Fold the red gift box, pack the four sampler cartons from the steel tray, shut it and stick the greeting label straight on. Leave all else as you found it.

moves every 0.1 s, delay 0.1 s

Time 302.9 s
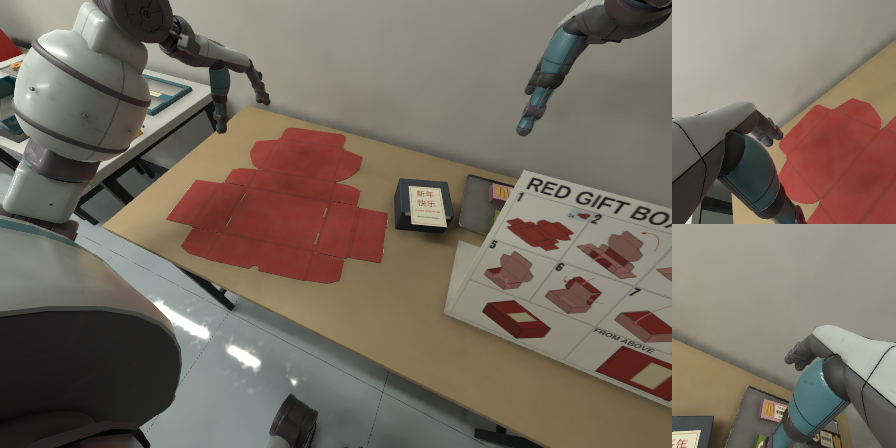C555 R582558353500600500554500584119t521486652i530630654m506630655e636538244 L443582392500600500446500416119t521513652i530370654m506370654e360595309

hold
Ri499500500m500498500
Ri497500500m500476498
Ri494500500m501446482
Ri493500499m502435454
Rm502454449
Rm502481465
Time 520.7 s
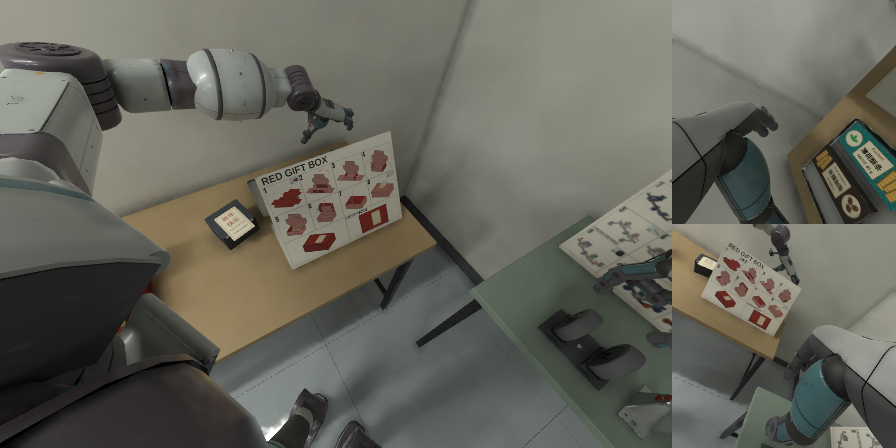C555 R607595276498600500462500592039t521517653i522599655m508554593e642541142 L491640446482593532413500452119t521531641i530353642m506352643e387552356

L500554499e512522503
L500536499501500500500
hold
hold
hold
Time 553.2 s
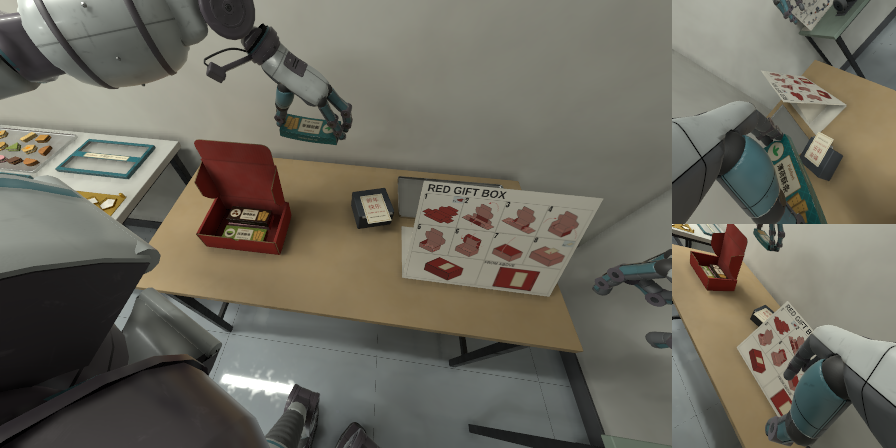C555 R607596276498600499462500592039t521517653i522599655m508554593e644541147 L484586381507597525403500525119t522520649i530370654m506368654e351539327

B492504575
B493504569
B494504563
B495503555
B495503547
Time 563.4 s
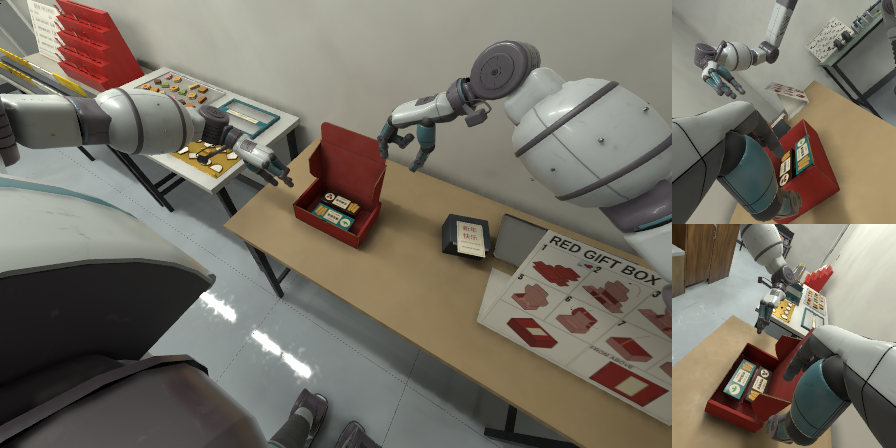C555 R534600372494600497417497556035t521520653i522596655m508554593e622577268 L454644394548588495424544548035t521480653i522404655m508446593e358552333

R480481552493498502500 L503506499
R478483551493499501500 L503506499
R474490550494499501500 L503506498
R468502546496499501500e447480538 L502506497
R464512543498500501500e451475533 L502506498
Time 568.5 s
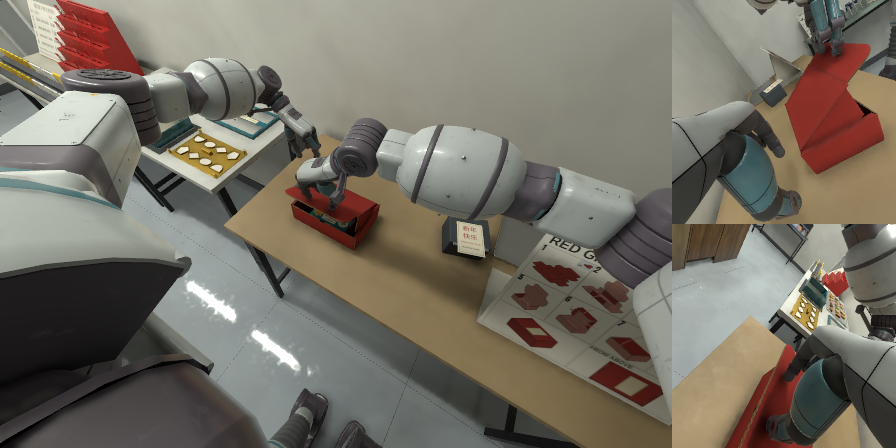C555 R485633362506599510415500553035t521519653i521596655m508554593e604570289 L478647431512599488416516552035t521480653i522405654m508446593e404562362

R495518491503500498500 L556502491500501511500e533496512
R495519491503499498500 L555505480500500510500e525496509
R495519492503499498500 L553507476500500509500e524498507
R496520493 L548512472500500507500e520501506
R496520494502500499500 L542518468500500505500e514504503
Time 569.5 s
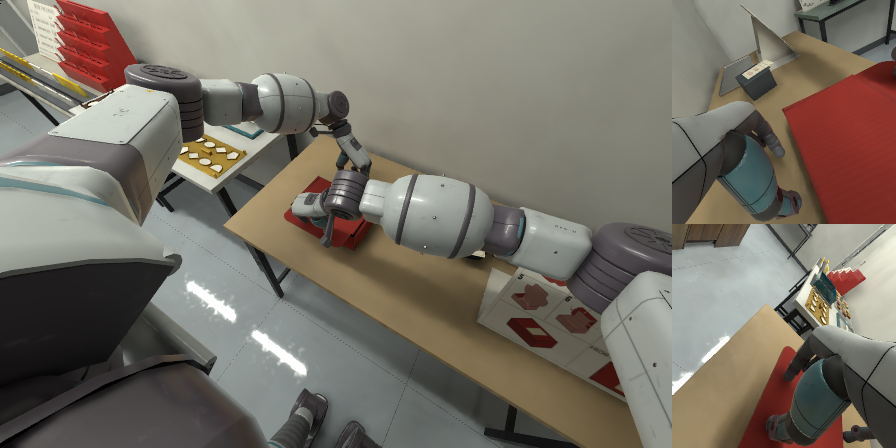C555 R482652356512597519415500553035t521519653i521596655m508554593e601582286 L511660406491599487415499552035t521480653i522405654m508446593e418564366

R496523494506500496500 L496503496
R498524496508500495500i501501501e494518495
R502524502509500495500e494516495
R505525507509500495500
R506522509508500496500t504500501i500499499
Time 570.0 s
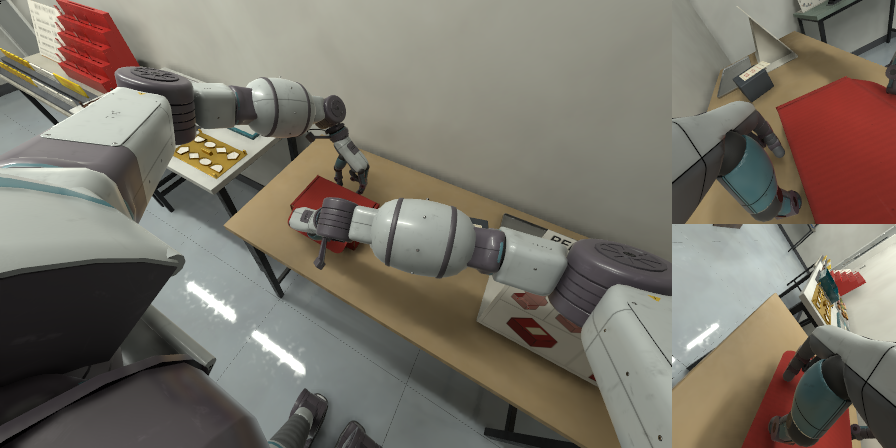C555 R481662356520593531415501553035t519520652i522597655m508554593e598590284 L510661404493599488415500552035t521480653i522405654m508446593e414565366

R502505503500500501500i499499499
R498486495491500505500
R497476495486500509500 Li499499501
R499474497485500510500
R500474499485500510500t499500500
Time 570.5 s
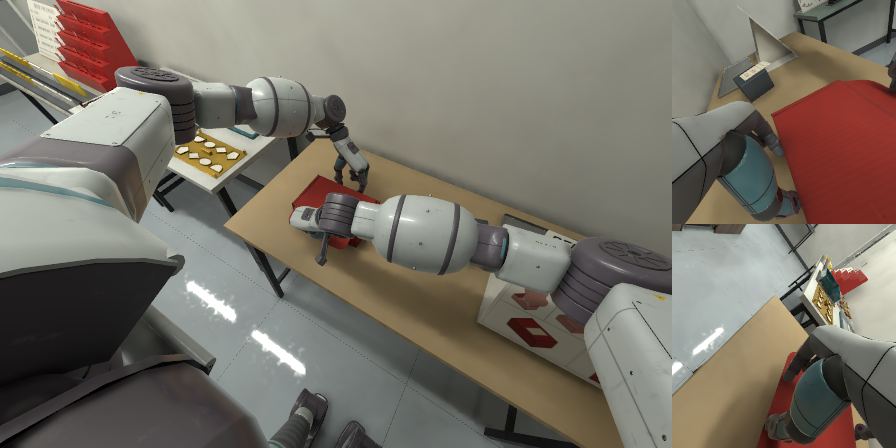C555 R481658355513597520415500553035t522520653i521596654m509554593e599586284 L510661404493599488415500552035t521480653i521403655m508446593e414565365

R499472499484500510500e507474508
R498471499484500510500
R498469498484500510500
R498468497484500510500
R499466499484500510500
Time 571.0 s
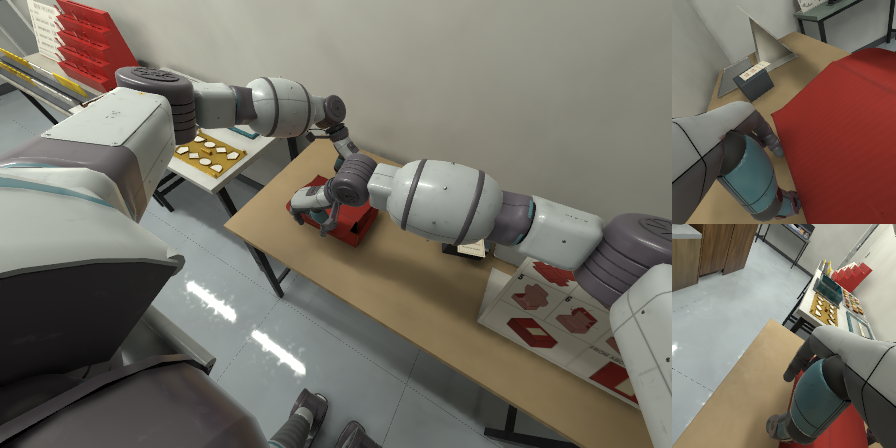C555 R479643352496600494415500553035t521520653i521596654m509554593e602577287 L510661404493599488415500552036t521480653i521403655m508446593e414565365

R502462504484500509500
R505461508485500509500
R504473507490500506500
R502490503495500503500
hold
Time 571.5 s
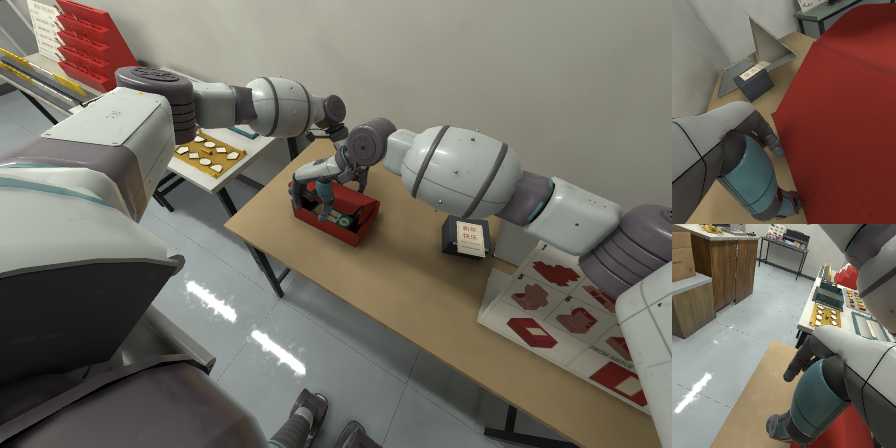C555 R480629353485596476415500552035t521520653i521596654m509554593e602574287 L510661404493599488415500552036t521480653i521403655m508446593e414565365

hold
hold
hold
R501500500 L501500500
hold
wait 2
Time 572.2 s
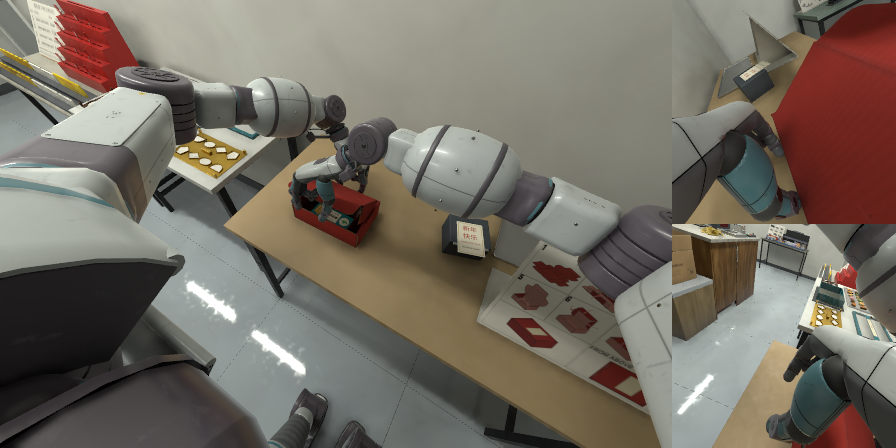C555 R480629353484596475415500552035t521520653i521596654m509554593e602575287 L510661404493599488415500552036t521480653i521403655m508446593e414565365

R507501510e499497502
R512504519e498498503
R510512517
R504522508501500499500
R501528501504500498500
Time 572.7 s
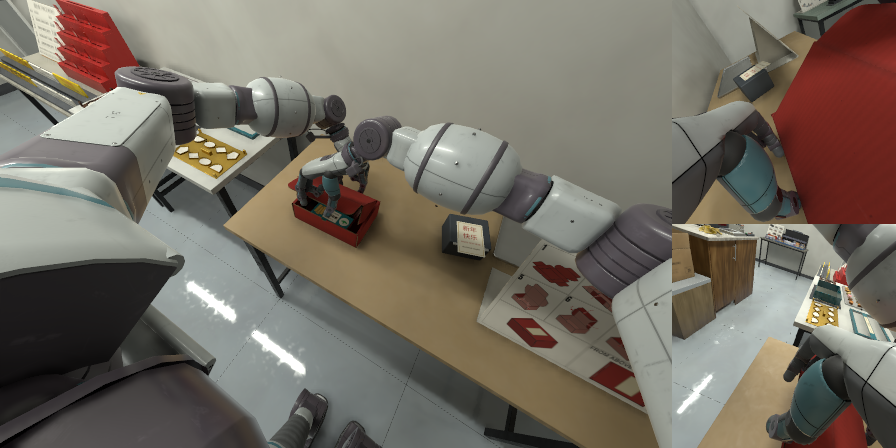C555 R483634358485596475415500552035t522520653i521596654m509554593e601576287 L510661404493599488415500552036t521480653i521403655m508446593e414565365

R500529500507500496500
R501531502508500495500t498500500 Li500501499
R503530505509500495500t497500500e499503499 Li501502499
R506528509510500494500e500502499
R508524511511500494500t496500499e500501499 Lt502500501
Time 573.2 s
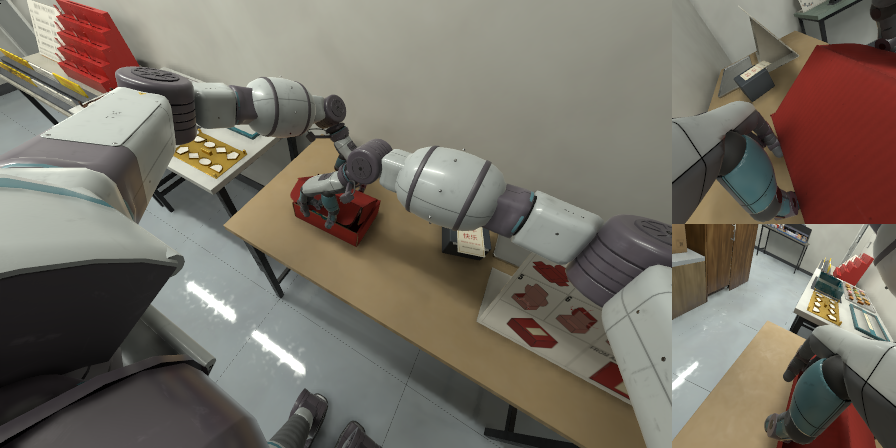C555 R484647360492599486415500552035t524520654i522596655m509554593e600579287 L511661405493599488415500552035t520480653i521404654m508446593e414565365

R507523511509500495500t496500499i500501500
R506523509506500496500i500501500 Lt503500500
R504524506504501498500
R503524504t501500500
R503525502m500500499 Lt504499500
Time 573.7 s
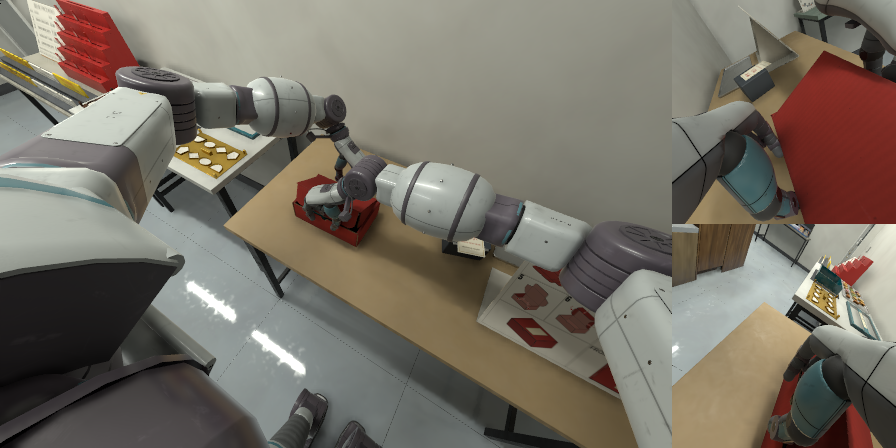C555 R487660364499600498415500552035t520520653i522596654m508555593e599584286 L511661405493599488415500552035t520480653i521404654m508446593e415565365

R502523501 Li501501501
R501515501
hold
Rm501500500 L499501498i500502500
hold
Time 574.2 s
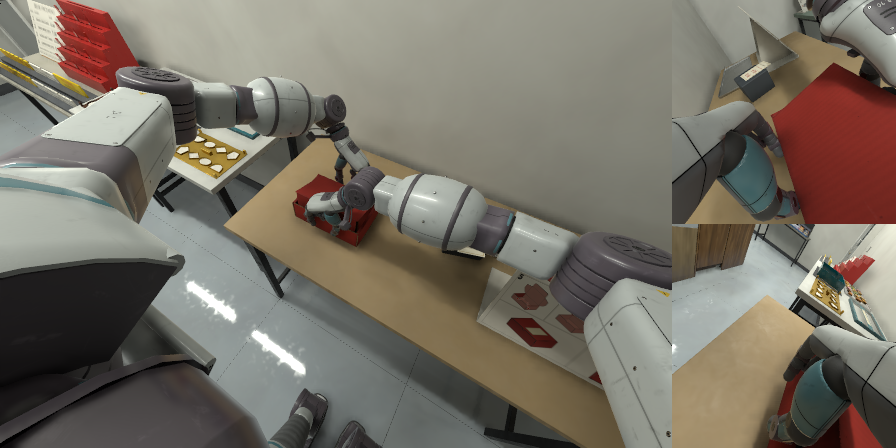C555 R487666365498600499415499552035t521520653i522597654m508554592e598587285 L511661405493599488415500552035t520480653i521404655m508446593e415565365

L498498499t504500501
L494481502i501502500
Rm500500501 L487463502e482479499
R503503502499501499500 L476458491t505500500e466474494
Re499497503 L467467476t503500500e454478487
L462477465t498500500i499499500e449483481
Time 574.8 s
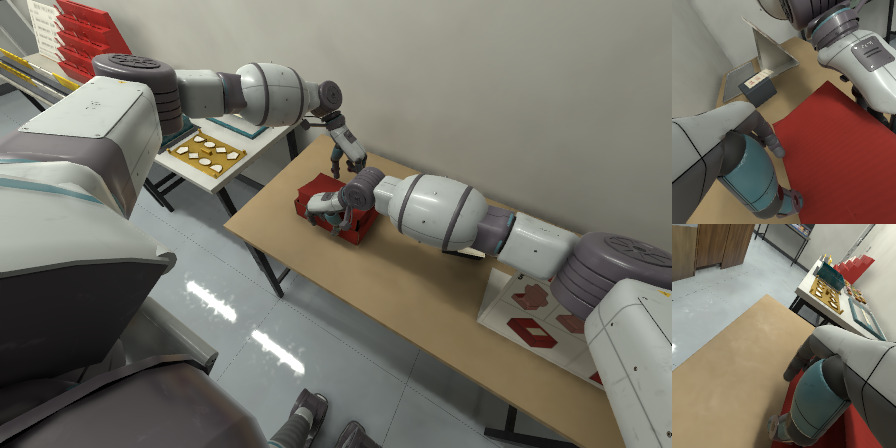C555 R487666365499600499415499552035t521520653i522597654m509554593e598587285 L504648402493599489415500552034t525480654i522405655m508446593e402556363

L463481463e451485479
L470497465e462492481
R499500497 L478513470
R493494488503500498500 L488513482t499500499
R487489475506501496500 L496506493
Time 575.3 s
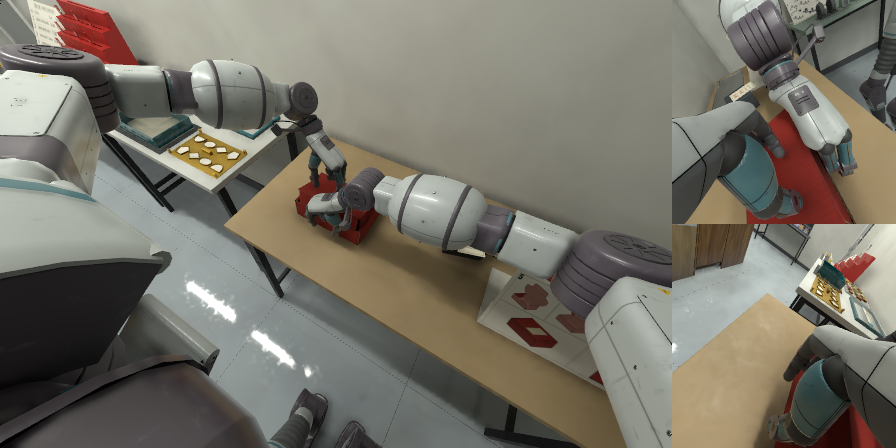C555 R487666365499600499415500553035t521520653i522597654m509554593e598586286 L490645387493599489415500552035t522480654i521404655m508446593e386553356

R492479464509506496500 L499503498
R504471461511512498500t501501500i500499500 L499504498501500500500
R519472466512515501500t501505500i500495500 L499505497
R529479472511516503500t501508500i501492500 L500505497
R536486478511516503500t500510500i501490500 L500506498501501499500
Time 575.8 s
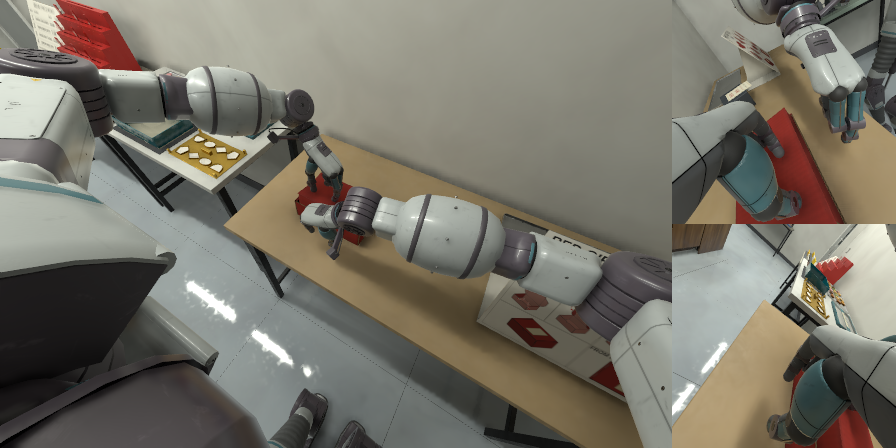C555 R487656350504599514423494564033t521521653i522595654m509554593e608590275 L488647385493599489415500552035t521480653i521404655m508446593e384553354

R539490481511516503500t500510500i501490500e527527447 L499506499i501500499
R540492483512516503500t500505499i500494499m500500498e524526445 L498506499501500499500
R540492483512516503500t500497500i500501500m500500499e520525443 L498505499
R540492482512516503500t500498501i500499501e516524442 L499505498501500500500
R539493482511516503500t500501501i500499501m500500501e513522442 L499505498502500500500i499500500
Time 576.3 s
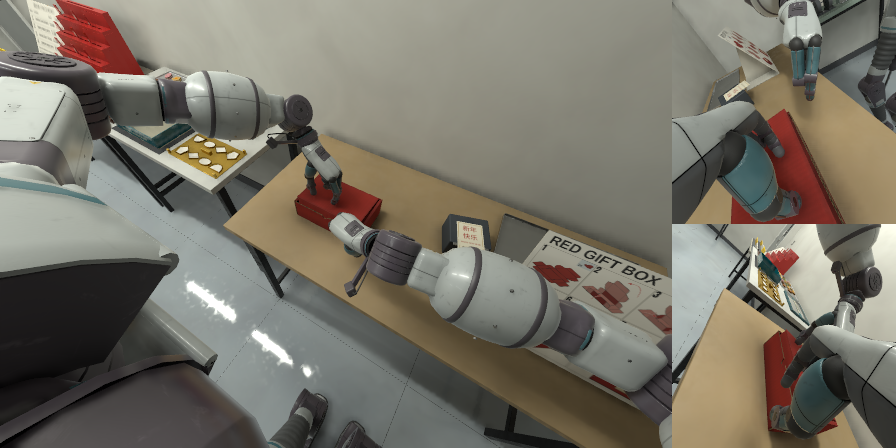C555 R508648339505594534447473581019t522530653i523585654m509554592e622606242 L488650384495599491415500553035t521480653i522404654m508446593e383554354

R540494482511516503500t500504500e510521442 L499507498
R539493483512516503500t500510498i501490497m500500499e507519442 L498505499501500499500i499500501
R539493483512516503500t500502500i500499500m500500501e505517443 L499505499i500500501
R540494483512517503500e502514445 L499503500
R541497484512517503500m500500501e500513447 L500504500
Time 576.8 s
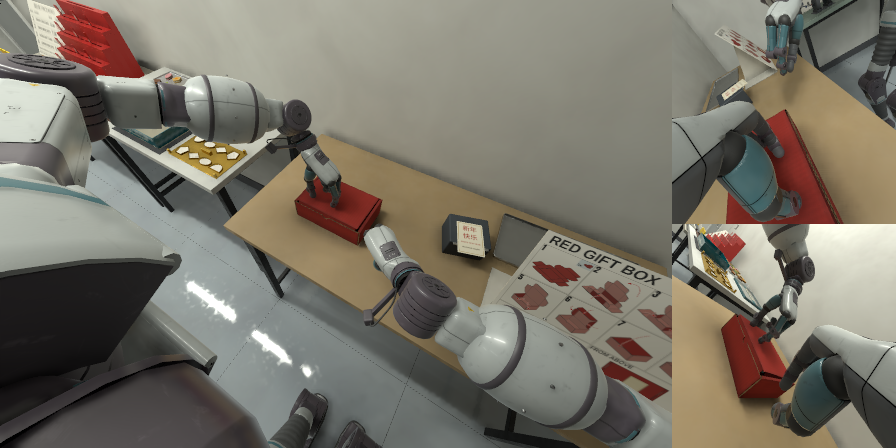C555 R528644331510586550473454585011t522536653i523580654m509554593e626614213 L488652383496600492415500553035t521480653i521404655m508446593e382555353

R541499486512516503500e498511450 L500503500501500500500
R542504489512516503500e496510454 L500504499
R543507492512516503500e494508458 L500503500
R545510493511517503500e493507463 L500503500
R545511494511517502500e492507467 L500503500
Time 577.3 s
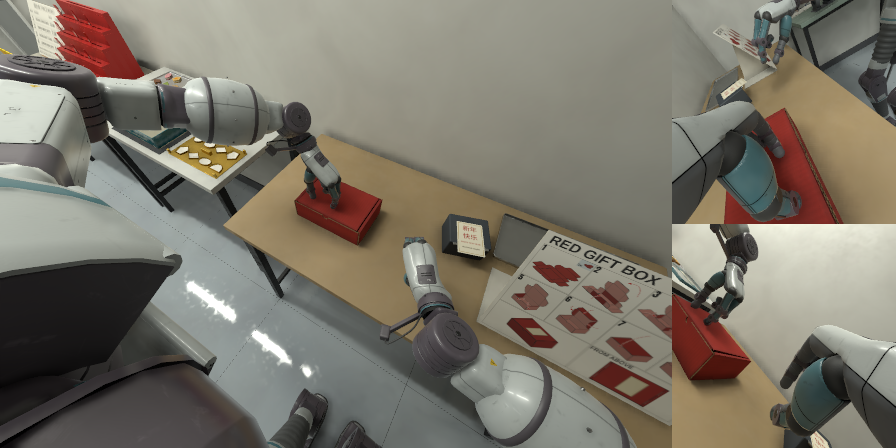C555 R549643325520576562500436577014t522534653i523582655m509554593e624617191 L487654383496600493415500553035t521480653i522404655m508446593e382555353

R545512494511517502500e491507472 L499503500
R545512494512517503500e491507476 L499503500501500500500
R546512495512517503500e492506481 L500504499
R545512495511517503500 L500504499
R544511495511516503500 L500503500
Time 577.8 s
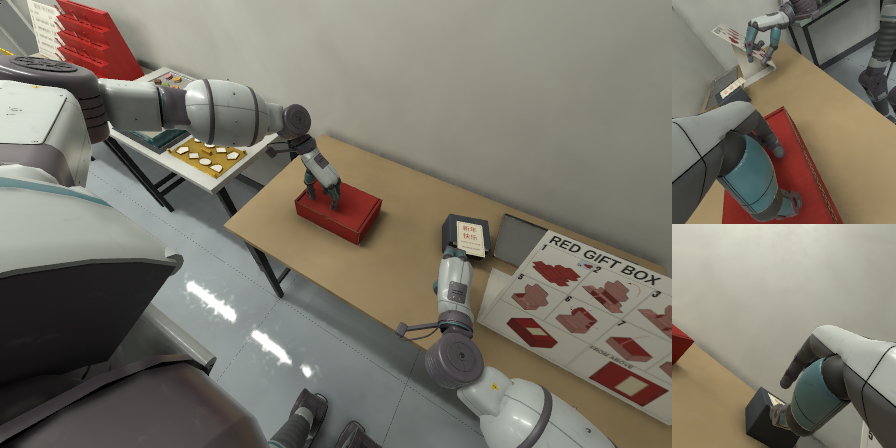C555 R573647322535564569524423559014t522534653i523582655m509554593e621620179 L487655383496600494415500553035t521480653i521404655m508446593e382555353

R542511495510516503500
R528508497507511501500 L500503500500500500500
hold
L499503500
Li499499499
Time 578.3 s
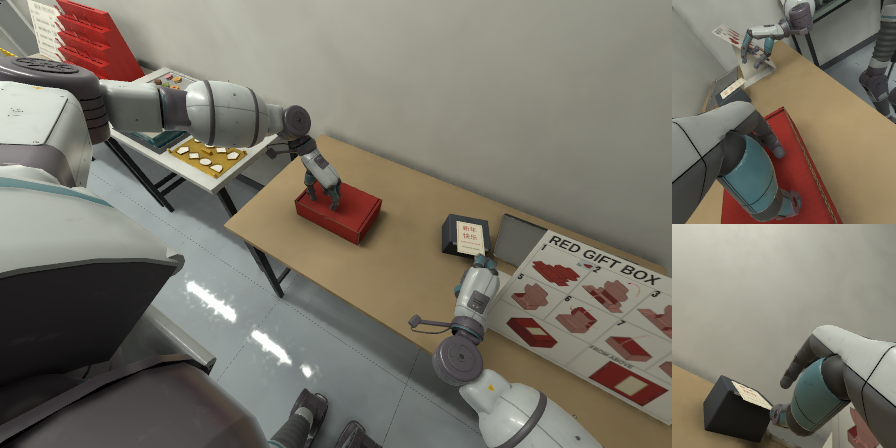C555 R587650320544557569536418544014t522534653i523582655m509554593e618622176 L487655383497600494415501553034t521480653i522405655m508446593e382556353

hold
R501501501
Re503498503
R501501501 Li500500501
hold
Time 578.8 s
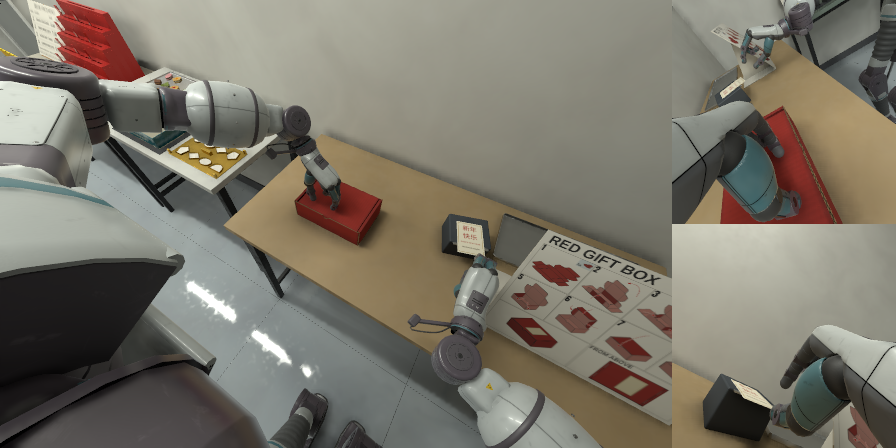C555 R587650320545557569536418544014t522534653i523582655m509554593e618622177 L487655383496600494415500553035t521480653i521404654m508446593e382556353

Lt501501501
hold
hold
R503505506 L501487509t500497500i500503500
R505511511 L502471520499501501500t500493500i501507500
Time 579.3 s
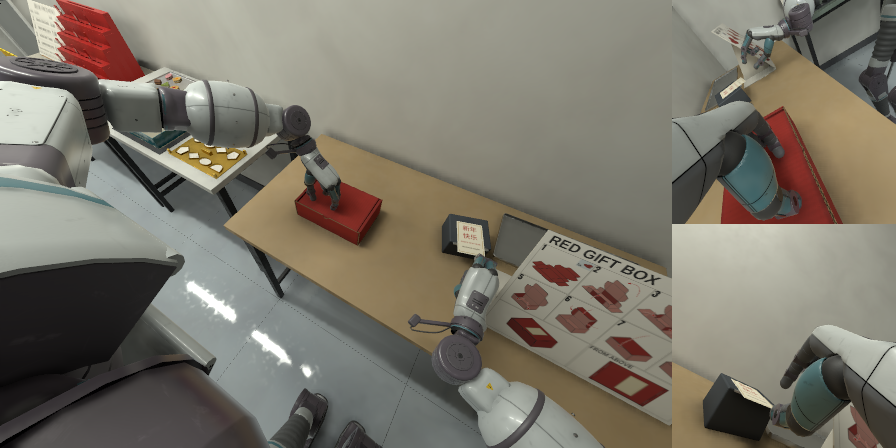C555 R587651321545557569536418544014t522534653i523582655m509554593e618622177 L487654384496600494415500553034t522480654i521404655m508446593e382555353

R506513514 L504464532498501501500t500490500i501510500e513490510
R506514514 L504472538497501502500t500489500i501511500e522493514
R506512515 L504480542496501503500t500489498i501511498m500500498e528497517
R507510516 L504483545496501503500t500501500i500501500m501500500e533500518
R507509516 L503488546496500503500t500501500i500500501m500500501e536501518
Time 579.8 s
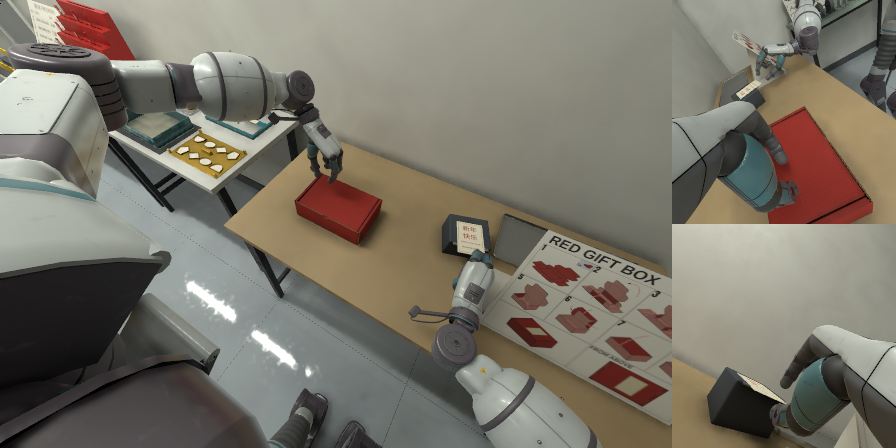C555 R590656328545557569536418544014t522534653i523582655m509554593e616624181 L489641400494599489416501554013t522465653i523419654m508446592e389552357

R508503517 L503487544497500503500t500497500i500502500m500500501
R508501517 L502492528t501482496i502517496m500500497
R508502516 L501498510t500499500i500501500m500500501
R504500510 Li499495501m500500501
R501500503
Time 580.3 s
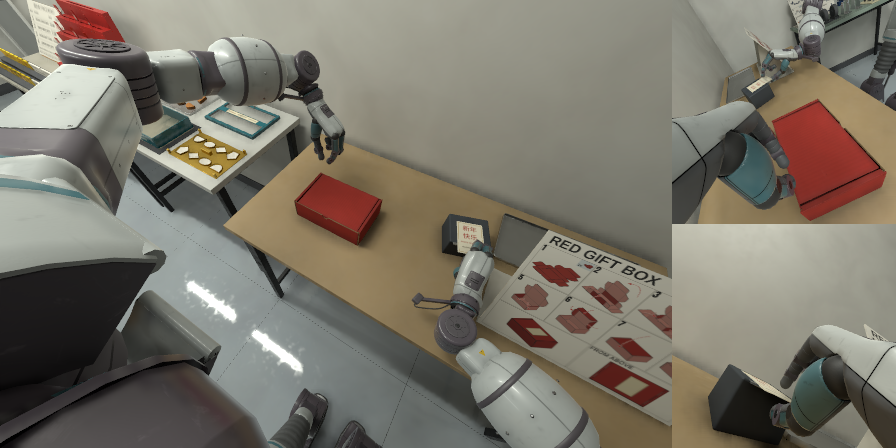C555 R594659336545557569536418544014t522534653i523582655m509554593e615626187 L490637415491598485416500554005t522460652i524423654m509446592e403553363

L500500500500500500500
Rt500502500i500497500
Rt500506500i501494500
Ri501494500
Rt500505500i501494500
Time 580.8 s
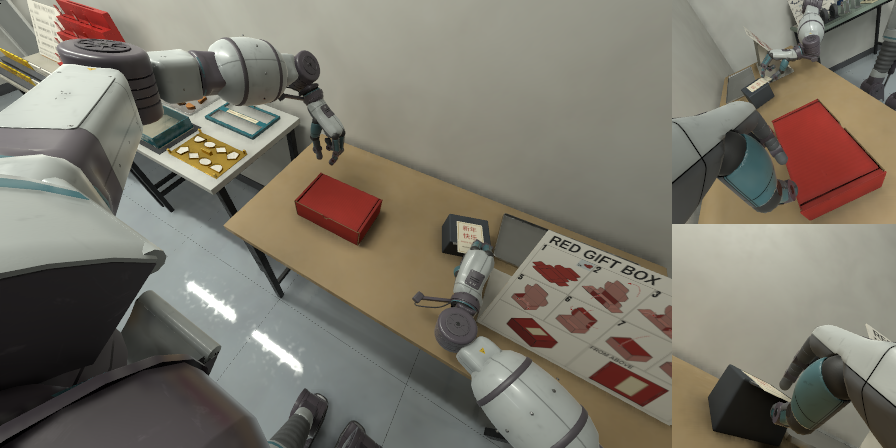C555 R595659336545557569536418544007t522538653i524577655m509554593e615626188 L490637415491598485416500554014t521466653i523418655m509446593e403553363

Rt500504500i501494500
Rt500504500i501494500
R500500500t500504500i501494500
Rt499504500i500494500
Rt499505500i500495500
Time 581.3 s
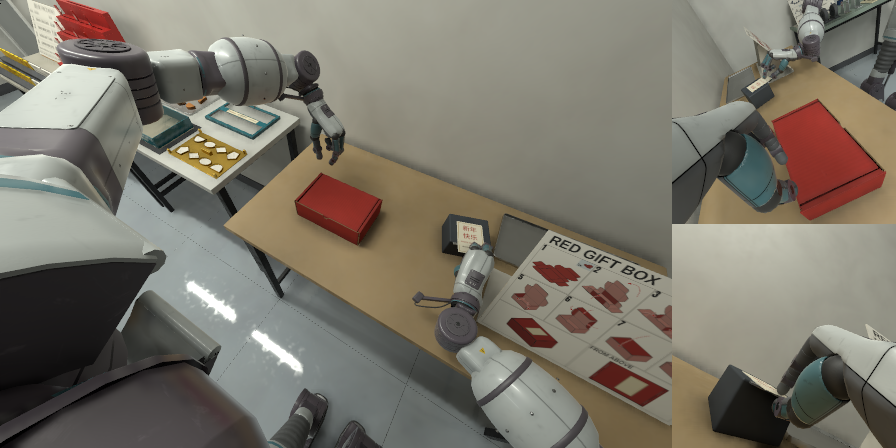C555 R595658336545557569536418544000t522544653i525569656m509554593e616626188 L490637415491599485416500554014t521466653i523418655m509446593e403553364

Rt500501500i500497499
Rt501512496i502486495m500500498
Rt503523491i505475489m500499496
Rt504531486i507467483
Rt504528488m500500496
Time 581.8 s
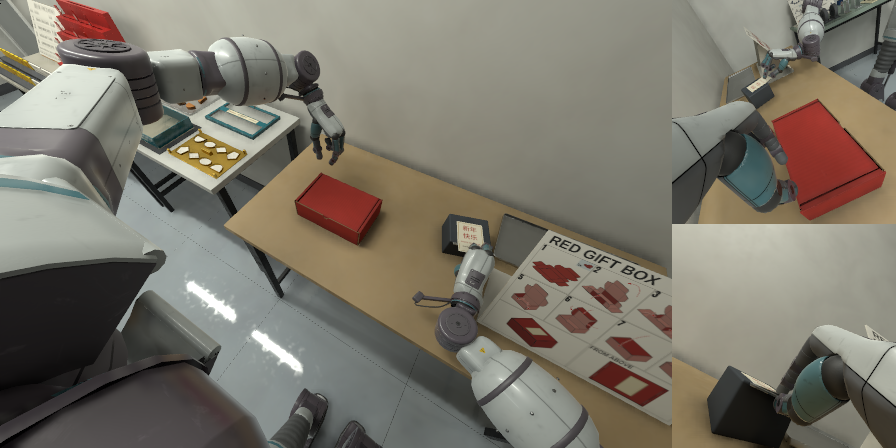C555 R595658337545556569536418544000t522549652i525566655m509554590e616626188 L490637415491599486416500554014t521466653i523418655m509446593e403553364

Rt503526488m500500496
R499503499499500501500i506468484m500500496 L500500500
Rm500500496
Rt503525489m500500496
hold
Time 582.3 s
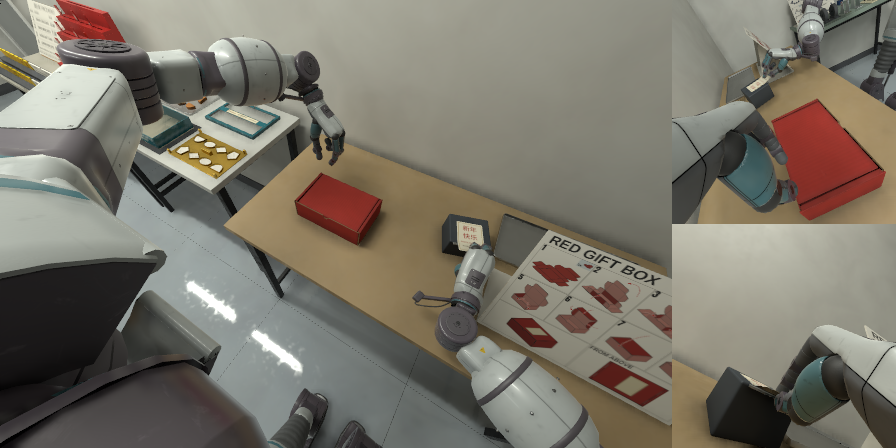C555 R595658337545556569536417543000t522550651i525566655m509554584e616626188 L490637415491598485416500554014t521466653i523418655m509446593e403553364

Rm500500496
hold
hold
Rm500502499
R499503499
R499497499
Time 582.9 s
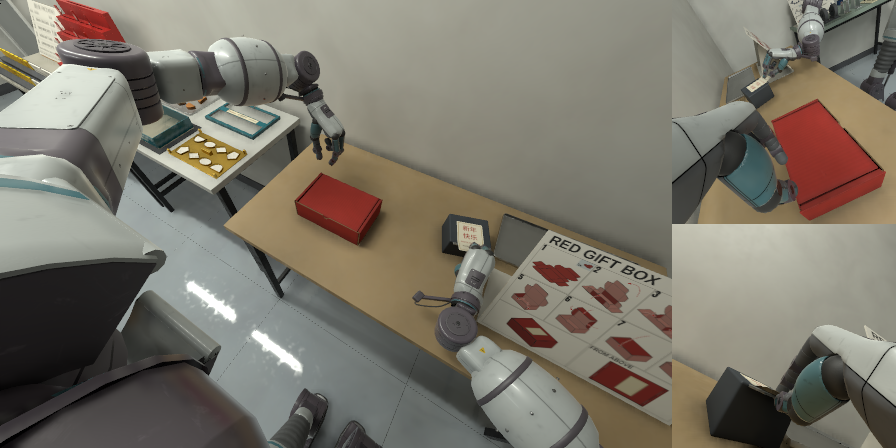C555 R595658337545556569536417543000t522550651i525566655m509555579e616626188 L490637415491599485416500554014t521466653i523418655m509446593e403553364

R499489499e506495501
R499481499e508493501
R499475498e508492499
R499467497501500500500e508491498
R499460497502500500500e509490499
